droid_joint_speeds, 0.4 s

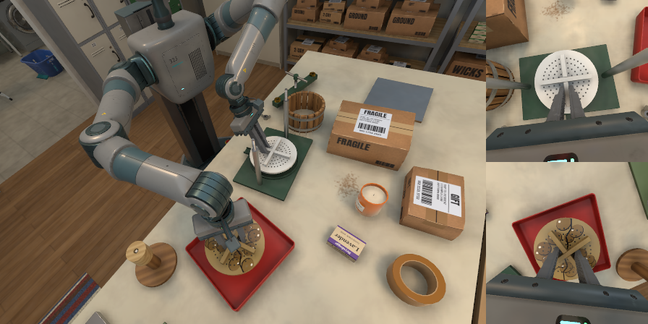R joints 101 33 -101 53 -80 92 -133, 775 -361 84, 0 0 -100, -46 -89 0, 40. L joints 122 0 -121 101 97 -64 113, 602 -51 67, 36 12 -93, 30 -95 0, 12. Torso joints 608. Base. Camera 1027 -435 731, -52 34 -78, 68 71 -14

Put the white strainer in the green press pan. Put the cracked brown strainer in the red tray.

[0.00, 0.00, 0.00, 0.01, 0.00, 0.00, 0.01, 1.00, 0.00, 0.01, 0.00, 0.01, -0.01, 0.00, 0.00, 1.00, 0.000, 0.000, 0.000, 0.000]
